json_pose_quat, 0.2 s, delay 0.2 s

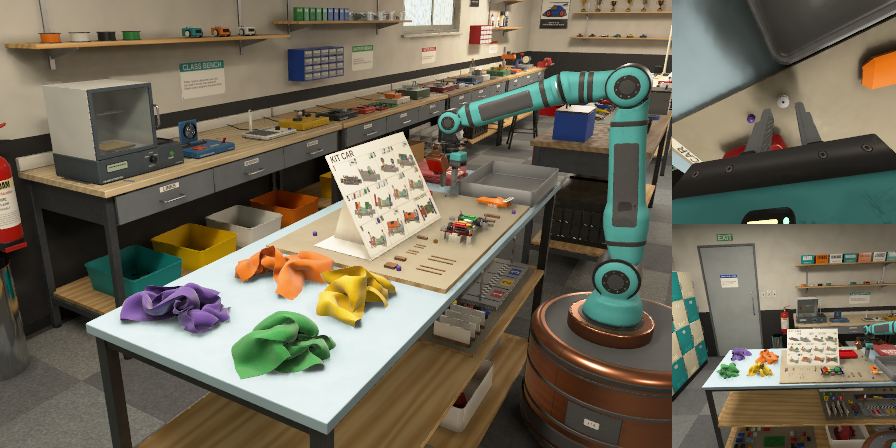R 529 -354 59, 0 1 -100, -63 77 0, 31. Base. Camera 1181 1577 618, -12 -93 -33, -99 13 0
{"arm": {"position": [0.529, -0.354, 0.059], "rotation": [0.001, -0.336, 0.942, 0.003], "gripper": 0.031}, "base": [0.000, 0.000, 0.000]}

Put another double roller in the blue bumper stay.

{"arm": {"position": [0.527, -0.357, 0.055], "rotation": [0.001, -0.349, 0.937, 0.000]}}
